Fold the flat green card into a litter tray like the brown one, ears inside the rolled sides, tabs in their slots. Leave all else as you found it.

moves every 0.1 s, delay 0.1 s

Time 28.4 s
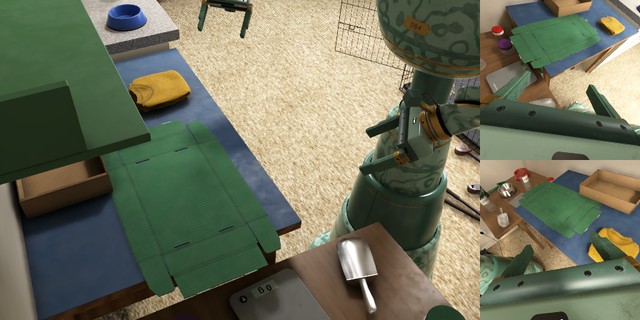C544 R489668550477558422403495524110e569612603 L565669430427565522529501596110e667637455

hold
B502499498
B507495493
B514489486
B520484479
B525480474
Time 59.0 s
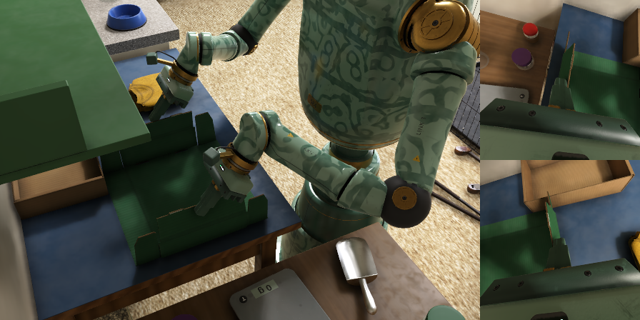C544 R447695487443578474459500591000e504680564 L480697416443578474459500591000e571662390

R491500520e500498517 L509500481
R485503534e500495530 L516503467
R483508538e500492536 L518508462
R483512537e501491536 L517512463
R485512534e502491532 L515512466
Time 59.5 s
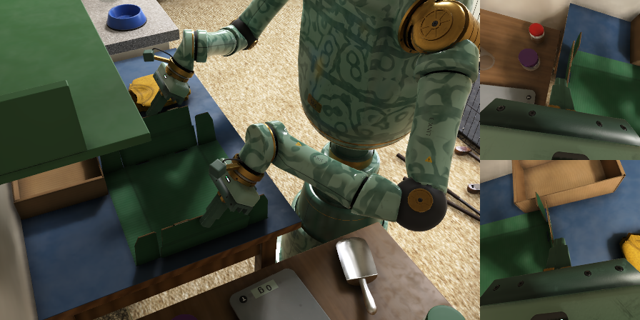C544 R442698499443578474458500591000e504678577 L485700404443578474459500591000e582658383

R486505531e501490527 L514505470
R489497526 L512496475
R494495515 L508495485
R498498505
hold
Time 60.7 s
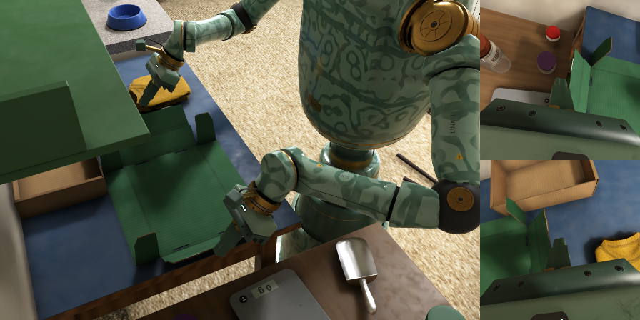C544 R436699511443578474458500591000e504674586 L491701392443578474459500591000e589653379

R503497500 L498485505500499500500
R506494500 L495473512502497499510
R510491500 L491476521506493498500
R512489499 L488488527509488496511
R516488498499500501500 L486495529511485496500
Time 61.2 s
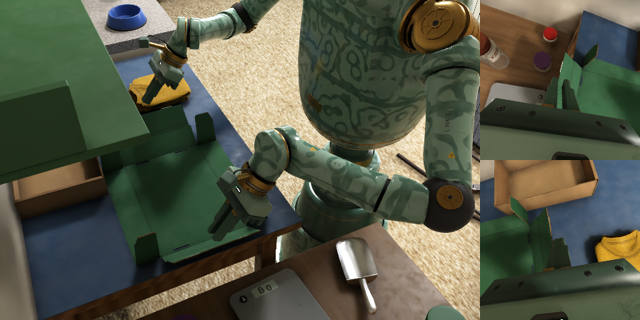C544 R440695511443578474458500591000e505674586 L487693400448581475449494586021e581654381

R518489498 L487500528512485496509
R521491498 L489503528512486496500e470512519
R522493498500499500500 L489503528512485496510
R523496498 L488503529512485495500
R522498498e511506499 L488502529511485495510
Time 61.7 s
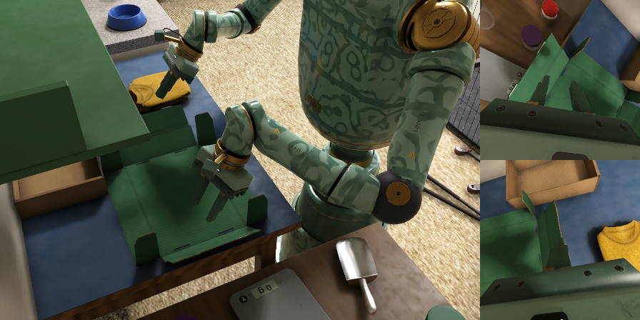C544 R450691510442577473458501591000e507675587 L482694413459589480429483568040e567659389

R523500498 L488503529511485496500
R523500498 L489503529512485496510
R523502498 L488502529512485496500
R523504498 L488502529512486496509
R522506498501500499500 L488503529512486496500
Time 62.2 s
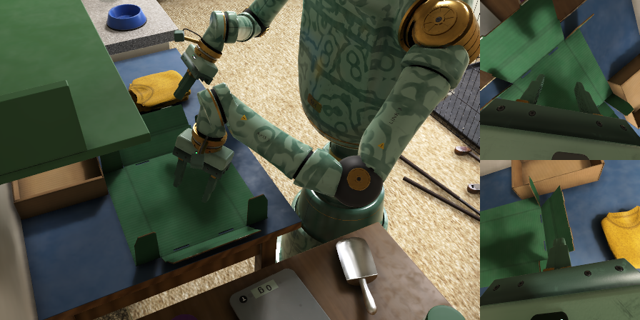C544 R463692509442577473458501591000e515679588 L474696430473596491411478539069e551659401

R522507498 L488502529512485496508
R522508497 L488504528512485496500
R522510498501500499500 L488508528512485496507
R521512498501500498500 L488512527512485496500e489506523
R520513497 L488515526512485497505
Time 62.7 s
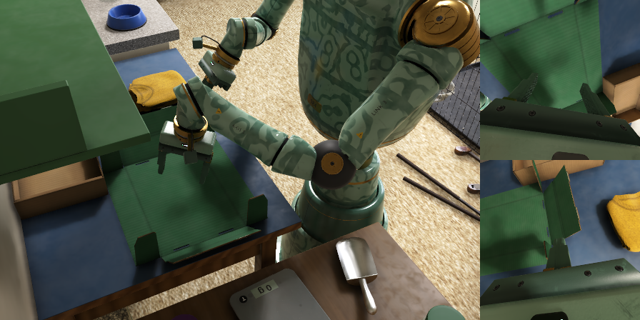C544 R474697508444579474458500591000e521682587 L468699445481598506402481508084e543660413

R519513497500500499500 L489519526512486497500
R519513498501500498500 L489522525512485496504
R519514498 L490524524511485496500
R517514498e514503500 L489524524511485497505
R515512498500500499500 L489524524512486497500
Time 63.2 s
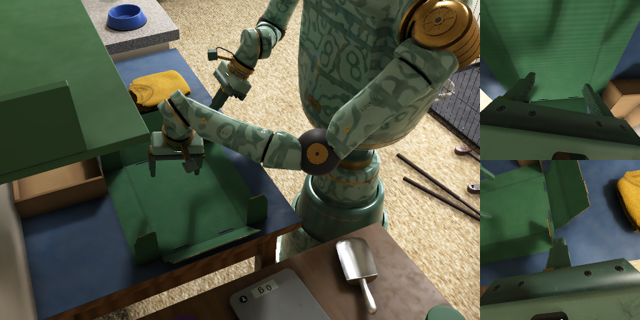C544 R484704507446580475458500591000e528683588 L462711459485596522403490478098e539663424

R513510497500500498500 L489524523512486497500
R507507497 L491521519509488497500
R503505497 L493516514507490498500
R501503498 L495511508
R500501499501500500500 L498509502501498500503
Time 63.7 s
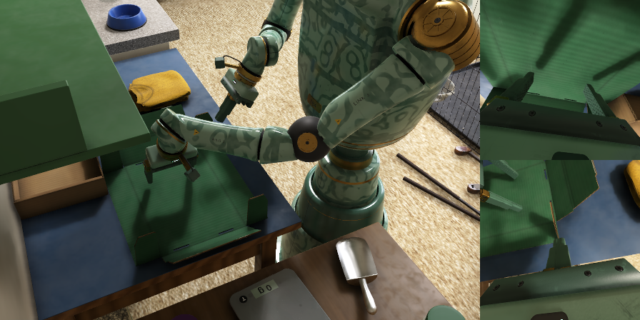C544 R488708505447581475458501591000e530684587 L458721468485593534409500458098e536663433

L500507500
L501507499
L500506500
L501508500
hold
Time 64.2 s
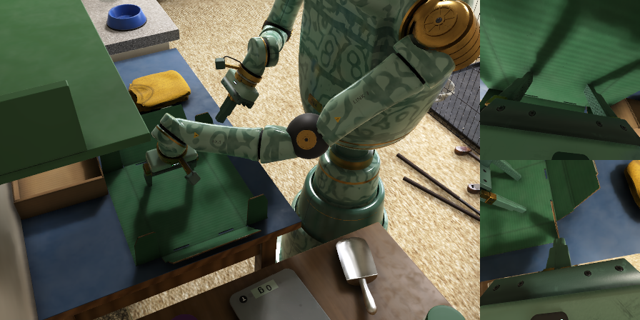C544 R488708505447581476458500591000e530684587 L458723468484593534409500458101e536662434

hold
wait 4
R494497499
R489494497
R487492495
R486491494
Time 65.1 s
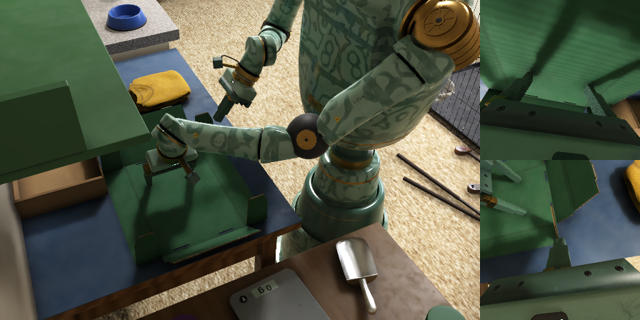C544 R485706504447581476458500591000e528685585 L458723468484593534409500458101e536662434

R482491492
R477491490
R472494488
R470497487
R470501487
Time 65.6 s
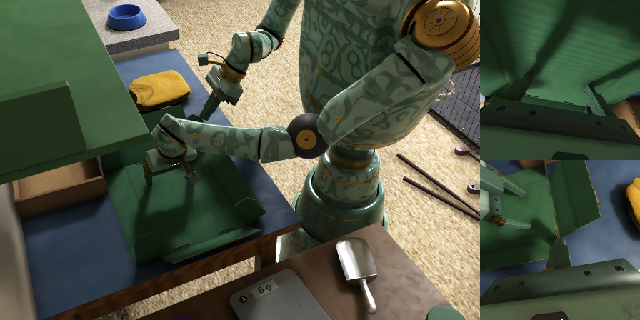C544 R476702500447581476458500591000e523686578 L458723468484593534409500458101e536662434

R471504488499500500500
R473506489
R475508490
R478511490
R480512492
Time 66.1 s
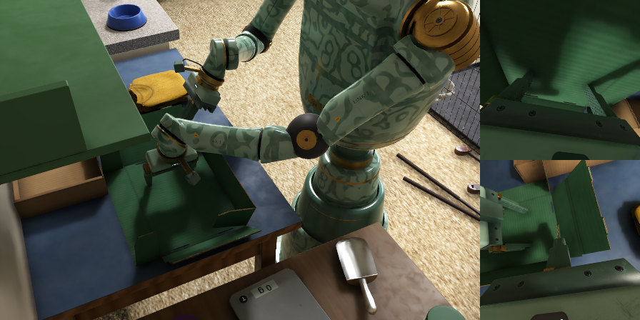C544 R462704494448581475458500591000e512683572 L458723468484593534409500458101e536662434

R487508495
R496503499
R508496504
R518490508e513505505
R525490511
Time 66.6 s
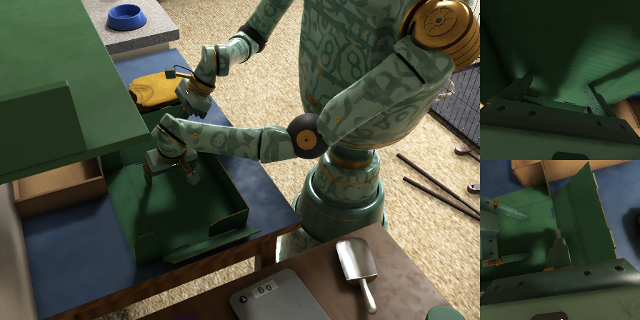C544 R460705493447581475458500591000e513684572 L458723468484593534409500458101e536662434

R527493512
R525491512501500499500
R519486508
R498479497501500497500
R475476487502500496500
